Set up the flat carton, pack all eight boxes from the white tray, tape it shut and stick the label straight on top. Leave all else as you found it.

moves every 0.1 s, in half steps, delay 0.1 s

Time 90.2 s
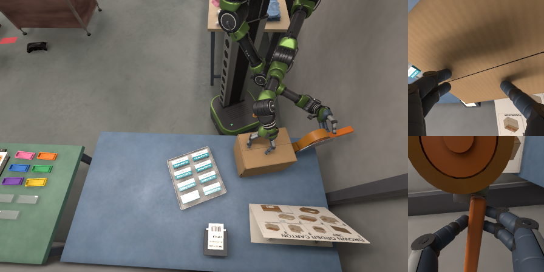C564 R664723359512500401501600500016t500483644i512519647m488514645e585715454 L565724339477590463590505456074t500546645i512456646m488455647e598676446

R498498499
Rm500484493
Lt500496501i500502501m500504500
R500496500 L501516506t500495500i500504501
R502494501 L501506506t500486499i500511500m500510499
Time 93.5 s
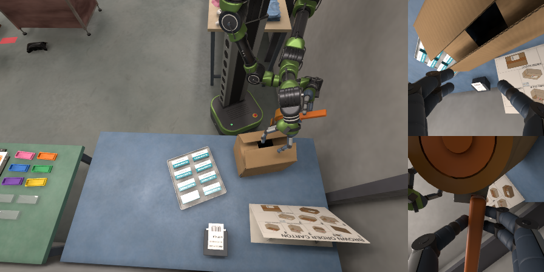C564 R622710381464518408558581494016t500483645i512519647m488515645e572727466 L575697332463587468578510438065t500541646i512459647m488460647e608671440

R350478490489528476500 L531494489497514505500
R350478486488526478500 L530496490497512505500
R351480482486522477500 L526496493498512503500
R350480479485520479500 L525496494500512504500
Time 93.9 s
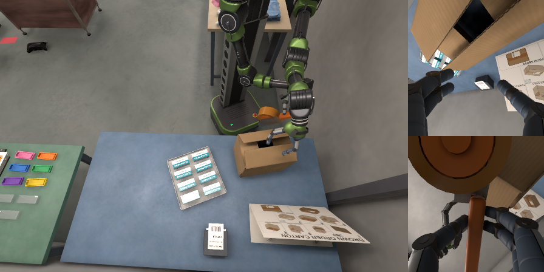C564 R596707379454520414568571480016t500483645i512518647m488514645e561731466 L580697329458586470572512432065t500541646i512459647m488460647e612671439

R349482478485520479500 L524496496498512503500
R349482478487518480500 L524498499497510505500
R351484477488516478500m500486495 L523502501497508505500
R350486479486512477500 L521502504497508505500
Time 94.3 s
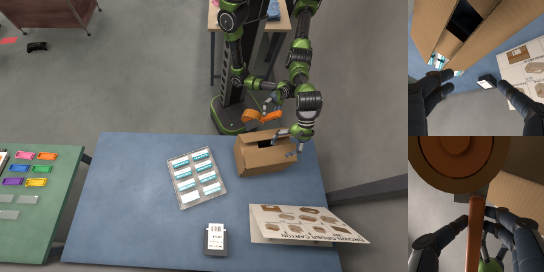C564 R570704374447520417574558467016t500483645i512518647m488514645e550734468 L584697328454584472567513427065t500541646i512459647m488460647e616672438

R350488479484508476500 L521502508498508503500
R350492476483504475500 L519502512498508503500
R352496473482500472500 L516504515498508506500
R354504465481496467500 L515506517498510506500
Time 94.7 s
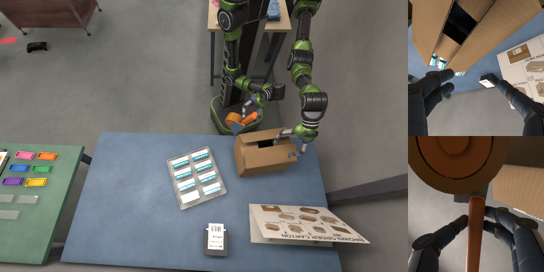C564 R544703369447521418581542459016t500483645i512518647m488515645e540736472 L587697329451583473563513424065t500541646i512459647m488460647e619676439

R359512458478490460500 L518506521496510507500
R365520448476486452500 L518508523496510507500
R373526439476482445500 L517508525496510507500
R383532434475480439500t500520491 L516506527496510507500
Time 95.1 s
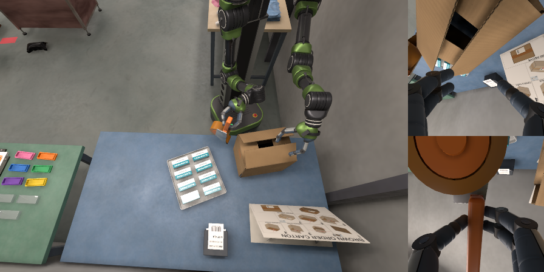C564 R520706361458523412591515461016t500482645i512517647m488515645e535737475 L590699332446580475558514420065t500541646i512459647m488460647e622682441

R393536430473478434500 L518506528496512507500
R404538430473478431500 L519506531495512508500
R413536431475478427500 L517506532495512508500
R422534436477476428500 L516506534495512508500
